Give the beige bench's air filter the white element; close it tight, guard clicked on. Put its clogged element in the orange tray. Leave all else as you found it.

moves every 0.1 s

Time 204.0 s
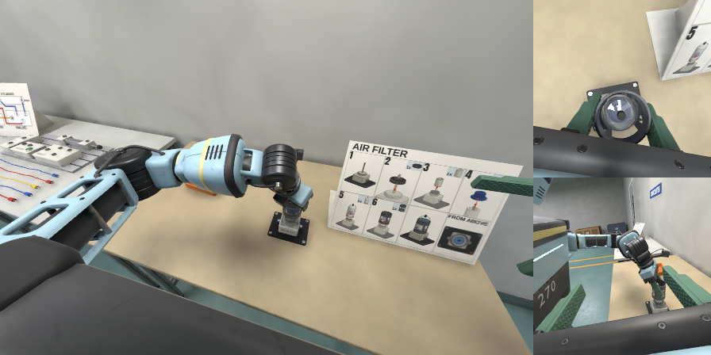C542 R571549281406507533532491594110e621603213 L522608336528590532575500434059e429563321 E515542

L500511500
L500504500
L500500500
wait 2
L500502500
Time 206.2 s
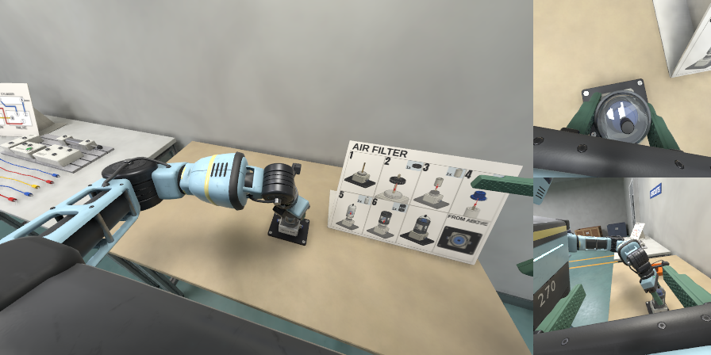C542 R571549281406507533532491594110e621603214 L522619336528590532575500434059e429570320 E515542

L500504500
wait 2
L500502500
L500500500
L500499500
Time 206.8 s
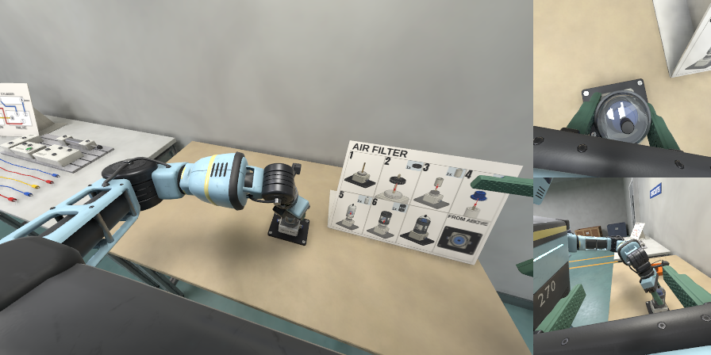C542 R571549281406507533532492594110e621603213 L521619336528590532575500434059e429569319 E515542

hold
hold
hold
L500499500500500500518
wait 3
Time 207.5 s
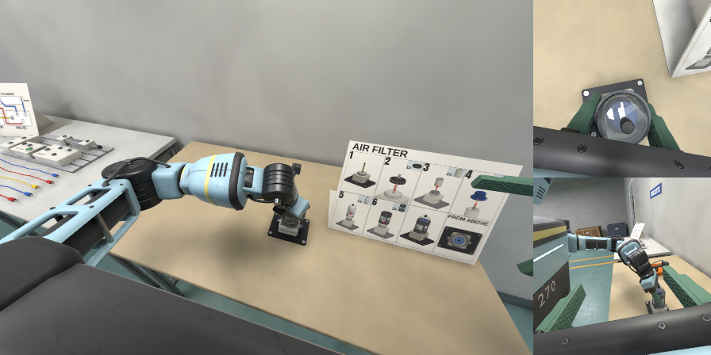C542 R571549281406507533532491594110e621603213 L522619336528590533575500434064e429570319 E515542

hold
hold
L499499499
L500489499
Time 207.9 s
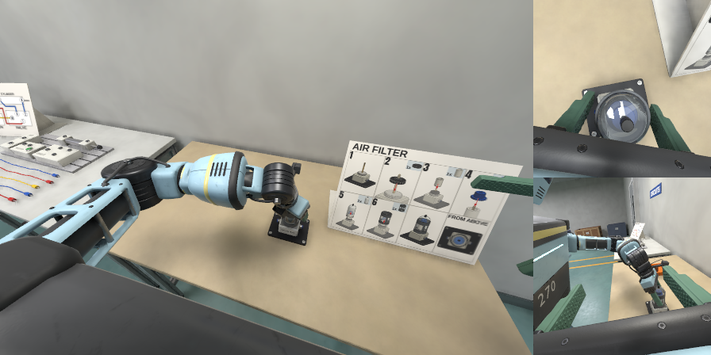C542 R571549281406507533532491594110e621603213 L521618336528590532575500434077e429569319 E515542

L500477500e500485503
L500466500e500479504
L500460500e500478504
L499463498e500481504
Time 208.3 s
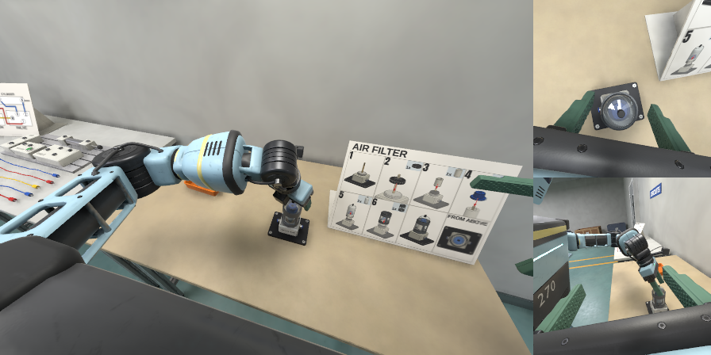C542 R571549281406507533532491594110e621603213 L521603336528590533575500434077e429562321 E515542

L495468494
L487471485499500500500
L480472476
L479479476
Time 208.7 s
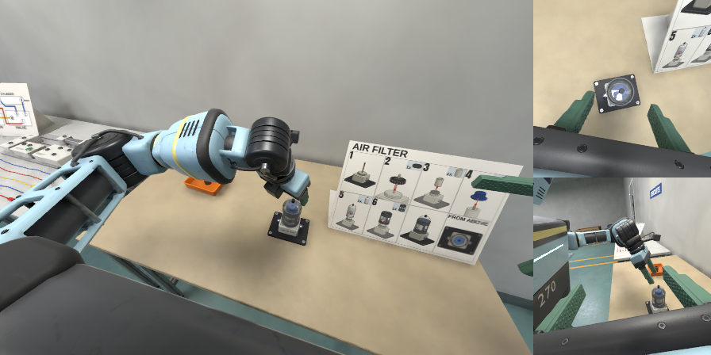C542 R571549281406507533532491594110e621603213 L515590328529590532575500434077e425555321 E515542

L483486481
L491493490
L498498497
hold
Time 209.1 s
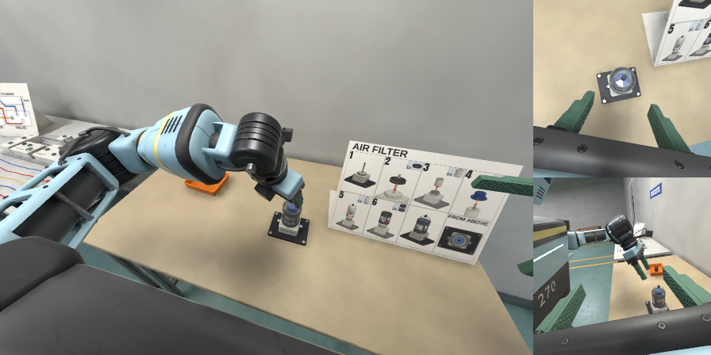C542 R571549281406507533532491594110e621603213 L511588324529590532575500434077e422553321 E515542

hold
hold
hold
hold
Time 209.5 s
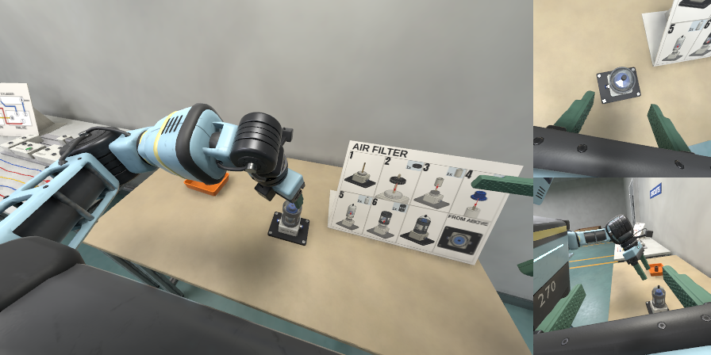C542 R571549281406507533532491594110e621603213 L511588324528590532575500434077e422553321 E515542

hold
hold
hold
hold
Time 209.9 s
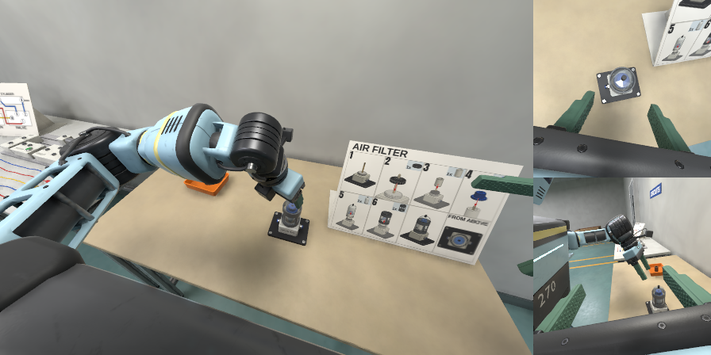C542 R571549281406507533532491594110e621603213 L511588324528590532575500434077e422553321 E515542

done
